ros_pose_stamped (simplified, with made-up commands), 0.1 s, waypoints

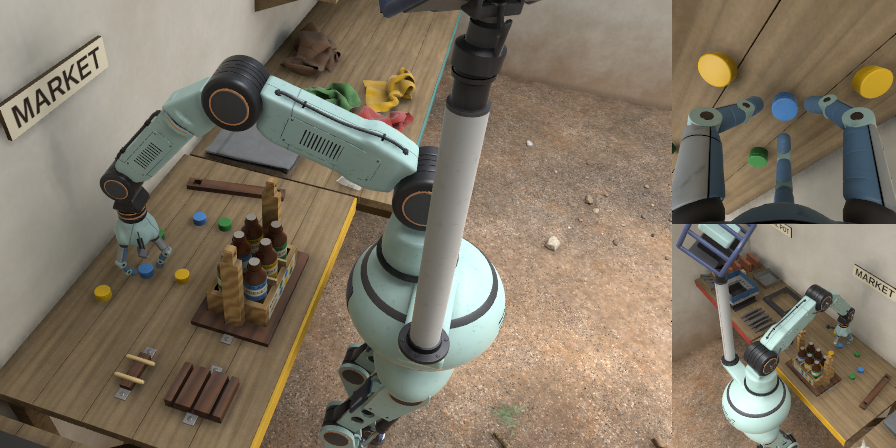R 586 69 43, -1 0 -100, 98 19 -1, 52, tips 0 -34 147, 30 17 147, -30 17 147. Base. Camera -21 805 1041, 15 -71 -69, -96 -28 8
pose: {position: {x: 0.5858, y: 0.0692, z: 0.0432}, orientation: {x: -0.635, y: -0.772, z: 0.002, w: 0.004}}
gripper: {position: 0.0523}
thumb: {thumb_x: 0.0000, thumb_y: -0.0341, thumb_z: 0.1467}
index: {index_x: 0.0295, index_y: 0.0170, index_z: 0.1470}
middle: {middle_x: -0.0297, middle_y: 0.0171, middle_z: 0.1470}
base: {forward: 0.0000, left: 0.0000, turn_left: 0.000}

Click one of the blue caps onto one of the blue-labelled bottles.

pose: {position: {x: 0.5858, y: 0.0692, z: 0.0232}, orientation: {x: -0.641, y: -0.768, z: 0.001, w: 0.004}}
gripper: {position: 0.0425}
thumb: {thumb_x: 0.0000, thumb_y: -0.0291, thumb_z: 0.1467}
index: {index_x: 0.0245, index_y: 0.0140, index_z: 0.1470}
middle: {middle_x: -0.0247, middle_y: 0.0141, middle_z: 0.1470}
base: {forward: 0.0002, left: -0.0003, turn_left: 0.000}
